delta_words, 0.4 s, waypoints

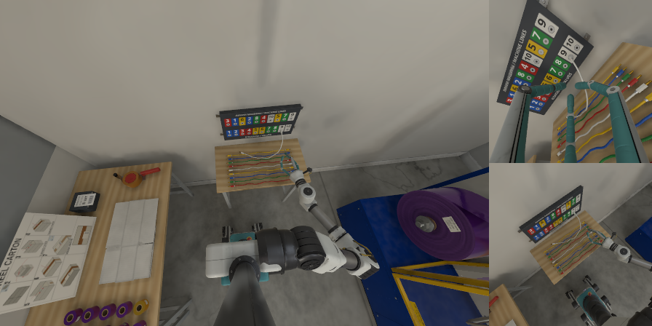R 261 950 526, -25 22 94, 9 97 -20, 22, tips 0 -17 199, 15 9 199, -15 9 200. Base. Camera 1137, 0 89 45, 100 1 0

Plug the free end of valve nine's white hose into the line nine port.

R left 115 down 31 away 31 tipnear 5 ccw 28 tipright 5 open 1t500500500i500500501m500500500 B500500500
